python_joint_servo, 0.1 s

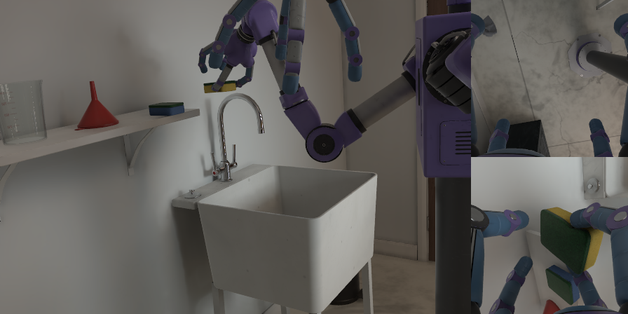R joints 51 -7 110 20 -142 -71, 686 -339 757, 66 -43 -62, 1 82 -57, 79, tips 0 -49 179, 49 0 179, 0 49 179, -50 0 179. L joints 45 111 128 -91 122 -78, 321 367 806, 22 -12 -97, 25 -95 18, 195, tips 0 110 179, 110 0 179, 0 -110 179, -110 0 179. Camera 158 1131 839, 31 -92 -22, -95 -30 -9
right.servo_j([0.885, -0.129, 1.917, 0.356, -2.487, -1.246])
right.gripper.move(0.079)
right.move_thumb(0.000, -0.049, 0.179)
right.move_index(0.049, 0.000, 0.179)
right.move_middle(0.000, 0.049, 0.179)
right.move_ring(-0.050, 0.000, 0.179)
left.servo_j([0.780, 1.943, 2.237, -1.583, 2.130, -1.366])
left.gripper.move(0.195)
left.move_thumb(0.000, 0.110, 0.179)
left.move_index(0.110, 0.000, 0.179)
left.move_middle(0.000, -0.110, 0.179)
left.move_ring(-0.110, 0.000, 0.179)

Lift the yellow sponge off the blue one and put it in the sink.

right.servo_j([0.785, -0.067, 1.975, 0.359, -2.499, -1.174])
right.gripper.move(0.076)
right.move_index(0.046, 0.002, 0.178)
right.move_middle(0.002, 0.047, 0.178)
left.servo_j([0.779, 1.945, 2.237, -1.582, 2.129, -1.367])
